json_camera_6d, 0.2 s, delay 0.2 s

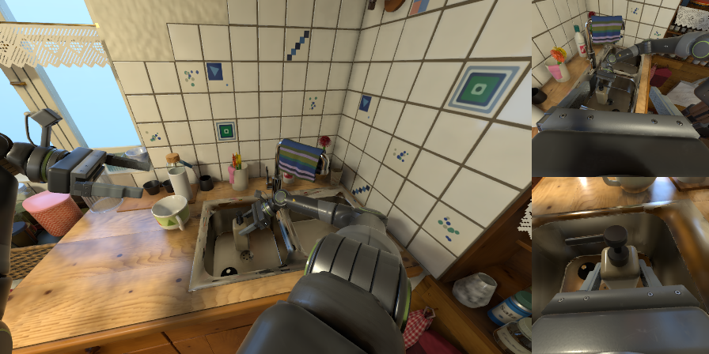R -99 202 732, -81 55 18, -18 -53 83, 62. L -281 2 397, 83 18 52, 39 47 -79, 110. Camera 555, 0 -84 -54
{"right": {"position": [-0.099, 0.202, 0.732], "rotation": [-0.552, -0.645, -0.528, -0.178, -0.528, 0.831], "gripper": 0.062}, "left": {"position": [-0.281, 0.002, 0.397], "rotation": [0.387, -0.864, -0.323, 0.392, 0.471, -0.790], "gripper": 0.110}}

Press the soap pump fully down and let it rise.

{"right": {"position": [-0.134, 0.192, 0.705], "rotation": [-0.544, -0.655, -0.524, -0.164, -0.530, 0.832], "gripper": 0.052}, "left": {"position": [-0.226, -0.022, 0.416], "rotation": [0.253, -0.894, -0.369, 0.280, 0.433, -0.857], "gripper": 0.110}}
